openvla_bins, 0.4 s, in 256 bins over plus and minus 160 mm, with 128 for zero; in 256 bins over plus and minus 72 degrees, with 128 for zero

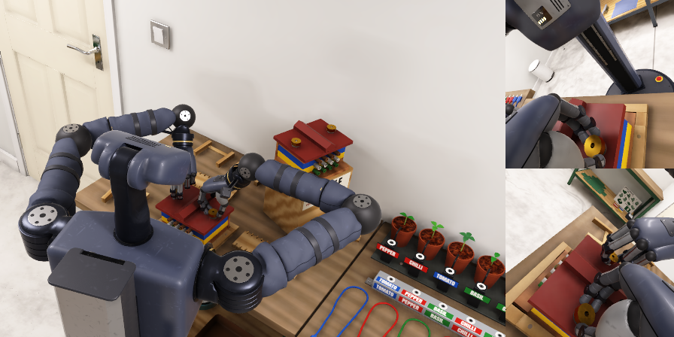R -112 122 1545, -6 79 61, -87 -34 35, 20, tips 14 29 124, 24 65 125, 6 63 124, -10 42 57, -22 41 51. L -222 68 1603, -6 80 60, -7 -60 79, 20, tips 15 -29 125, 24 -64 126, 6 -63 125, -10 -43 56, -22 -42 51. Base. Camera 1153, 7 -79 -61

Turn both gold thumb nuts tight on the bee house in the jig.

128 129 128 124 178 166 14 128 128 128 128 128 128 128 128 128 127 129 127 128 129 127 128 127 128 128 133 132 69 128 138 130 129 120 130 128 122 129 128 128 128 128 128 128 128 128 128
